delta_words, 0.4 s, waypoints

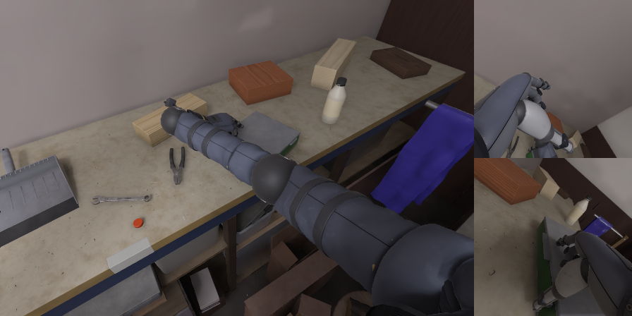R -34 525 605, 23 94 23, 80 -32 50, 74, tips 15 -12 123, 16 109 122, 6 44 74, -10 40 66, -21 39 60. L -340 144 259, 75 -7 65, 66 5 -75, 72, tips 15 12 123, 15 -106 124, 6 -44 75, -10 -40 66, -21 -39 60. Camera 1416, 0 72 70, 100 0 0

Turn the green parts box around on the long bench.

R down 7 near 17 tipnear 1 ccw 8 close 15t500500500i498490503m500500500r500500500l500500500 L right 1 away 1 close 1t500500500i500500500m500500500r500500500l500500500
